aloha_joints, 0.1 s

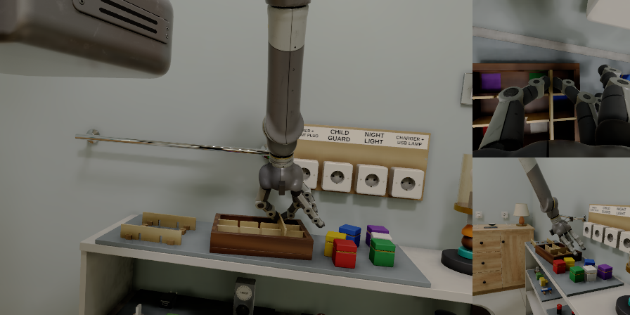R joints 16 69 14 86 44 -1 10, 769 -29 82, 47 11 -88, 36 -93 8, 0, tips 0 -12 175, 30 95 176, 0 9 177, -30 106 172. Torso joints 944. Camera -190 -338 323, 90 43 -9, 43 -90 7
[0.280, 1.201, 0.245, 1.505, 0.766, -0.018, 0.172, 0.00, 0.000, -0.012, 0.175, 0.030, 0.095, 0.176, 0.000, 0.009, 0.177, -0.030, 0.106, 0.172, 0.944]

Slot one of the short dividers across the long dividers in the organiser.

[0.286, 1.217, 0.253, 1.495, 0.762, -0.024, 0.170, 0.00, 0.000, 0.010, 0.163, 0.030, 0.095, 0.176, 0.000, -0.026, 0.156, -0.030, 0.109, 0.169, 0.944]
